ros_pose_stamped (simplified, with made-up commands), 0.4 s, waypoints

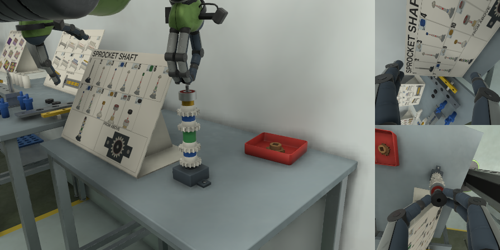R 369 -164 238, -3 2 -100, -100 -3 3, 21, tips 0 -19 144, 12 19 146, -12 21 147. L 403 221 263, 69 0 -72, -72 0 -69, 126, tips 0 75 145, 12 -74 147, -12 -74 147. Base. Camera -205 -493 350, 82 48 -32, 49 -87 -4
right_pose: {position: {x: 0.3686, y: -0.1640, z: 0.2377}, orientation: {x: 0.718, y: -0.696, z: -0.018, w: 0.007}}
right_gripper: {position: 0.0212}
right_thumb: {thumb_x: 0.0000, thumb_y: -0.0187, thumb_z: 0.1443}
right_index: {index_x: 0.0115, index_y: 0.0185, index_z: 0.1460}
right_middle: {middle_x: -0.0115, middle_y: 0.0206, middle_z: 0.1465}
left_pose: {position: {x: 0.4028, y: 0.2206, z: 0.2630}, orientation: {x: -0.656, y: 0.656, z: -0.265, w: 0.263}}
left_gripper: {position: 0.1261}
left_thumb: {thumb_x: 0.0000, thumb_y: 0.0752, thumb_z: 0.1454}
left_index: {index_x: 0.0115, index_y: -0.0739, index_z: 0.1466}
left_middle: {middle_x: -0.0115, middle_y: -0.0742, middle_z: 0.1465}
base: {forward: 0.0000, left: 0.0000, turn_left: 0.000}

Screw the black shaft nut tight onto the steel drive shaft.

right_pose: {position: {x: 0.3693, y: -0.1639, z: 0.2252}, orientation: {x: 0.718, y: -0.696, z: -0.019, w: 0.008}}
right_gripper: {position: 0.0064}
right_thumb: {thumb_x: 0.0000, thumb_y: -0.0036, thumb_z: 0.1392}
right_index: {index_x: 0.0115, index_y: 0.0059, index_z: 0.1421}
right_middle: {middle_x: -0.0115, middle_y: 0.0049, middle_z: 0.1415}
left_pose: {position: {x: 0.4023, y: 0.2205, z: 0.2632}, orientation: {x: -0.656, y: 0.656, z: -0.265, w: 0.263}}
base: {forward: -0.0005, left: 0.0001, turn_left: 0.000}
